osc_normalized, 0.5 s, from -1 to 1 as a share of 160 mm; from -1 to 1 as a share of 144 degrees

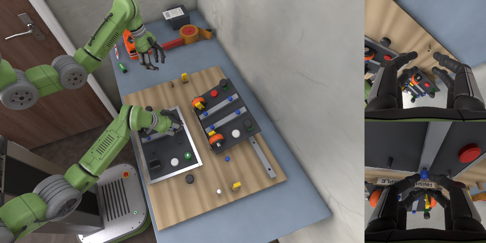R 538 28 76, 57 14 -81, -23 97 0, 14, tips 18 -16 147, 18 14 146, -18 8 144, -18 -8 144. L 552 299 167, 20 -24 -95, 78 62 0, 31, tips 18 23 146, 18 -24 147, -18 -23 147, -18 23 147. Base. Camera 468 -405 856, 11 48 -87, 93 -35 -8

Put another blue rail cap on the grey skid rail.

[0.006, 0.004, -0.053, 0.000, 0.000, 0.000, 1.00, 0.000, 0.000, 0.000, 0.000, 0.000, 0.000, 0.000, 0.000, 0.000, 0.000, 0.000, 0.000, 0.000, 0.000, 0.000, 0.000, 0.000, 0.000, 0.52, 0.000, 0.000, 0.000, 0.000, 0.000, 0.000, 0.000, 0.000, 0.000, 0.000, 0.000, 0.000, 0.000, 0.000, 0.000]
